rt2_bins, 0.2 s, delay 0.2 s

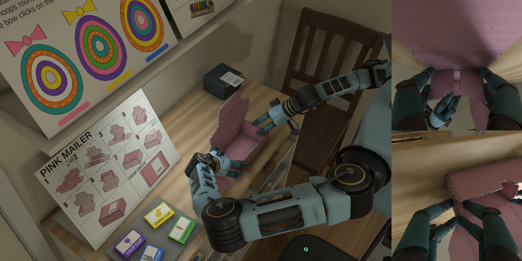R 446 -90 60, 59 26 -77, 1 95 33, 6, tips 19 -11 129, 19 11 130, -19 9 128, -19 -3 126. L 455 85 29, -1 -77 -64, 100 -1 0, 80, tips 19 48 132, 19 -47 133, -19 -56 133, -19 58 132. Base. Camera 46 809 1066, 41 -54 -73, -80 -60 -1

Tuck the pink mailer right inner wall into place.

0 128 128 128 128 129 128 255 128 128 128 128 128 128 128 128 128 128 128 128 128 128 128 128 128 128 108 128 128 128 128 129 128 128 128 128 128 128 128 128 128 128
